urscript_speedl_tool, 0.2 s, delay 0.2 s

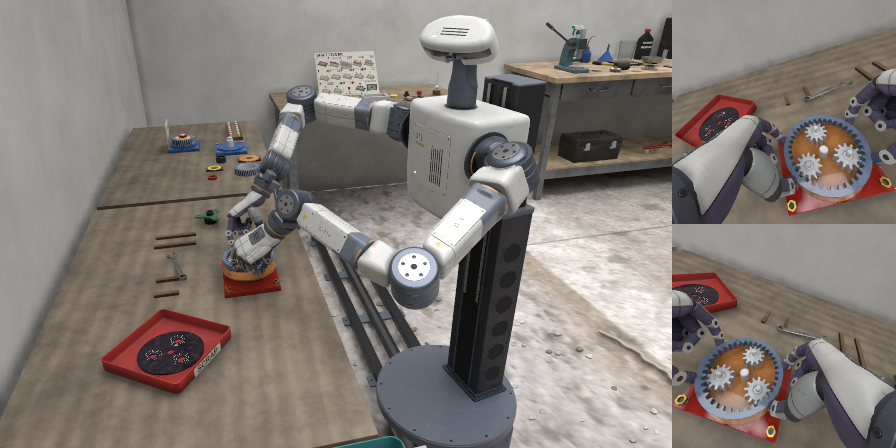R -247 634 1201, 11 93 -34, -98 5 -18, 28, tips 14 14 125, 19 80 126, 6 34 76, -9 33 67, -19 34 60. L -213 634 1077, -9 93 35, 93 -5 37, 26, tips 11 -17 123, 19 -81 125, 6 -34 76, -9 -33 67, -20 -35 60. Base. Camera 705, 0 44 90, 100 1 0

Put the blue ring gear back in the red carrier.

speedl(in_tool([0.000, 0.000, 0.000, 0.00, 0.00, 0.00]), a=5) # right
rq_move(222) # right
set_thumb([0.000, 0.000, 0.000]) # right
set_index([0.000, 0.000, 0.000]) # right
set_middle([0.000, 0.000, 0.000]) # right
set_ring([0.000, 0.000, 0.000]) # right
set_little([0.000, 0.000, 0.000]) # right
speedl(in_tool([0.000, 0.000, 0.000, 0.00, 0.00, 0.00]), a=5) # left
rq_move(226) # left
set_thumb([0.019, -0.006, -0.001]) # left
set_index([0.000, 0.000, 0.000]) # left
set_middle([0.000, 0.000, 0.000]) # left
set_ring([0.000, 0.000, 0.000]) # left
set_little([0.000, 0.000, 0.000]) # left
set_base([0.000, 0.000, 0.00])
